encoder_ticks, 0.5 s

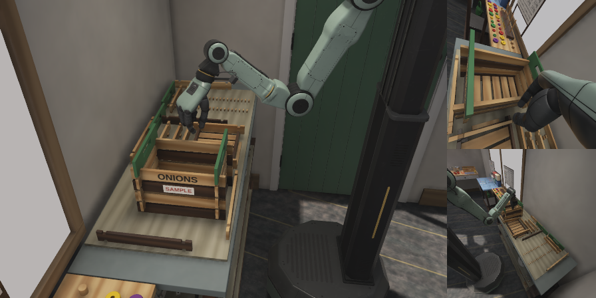R joints -12 18 112 15 -103 -29, 581 165 234, -5 -11 -99, 69 72 -11, 6, tips 19 39 148, 21 74 150, 8 52 90, -13 48 79. Torso joints 787. Base. Camera 352 1271 948, 10 -81 -58, -99 -12 -1
1917,2257,3318,2224,881,1722,6,19,39,148,21,74,150,8,52,90,-13,48,79,787,0,0,2048

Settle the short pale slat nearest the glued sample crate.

2058,2213,3166,2500,864,1428,6,19,38,148,21,73,150,8,52,89,-13,48,79,787,0,0,2048
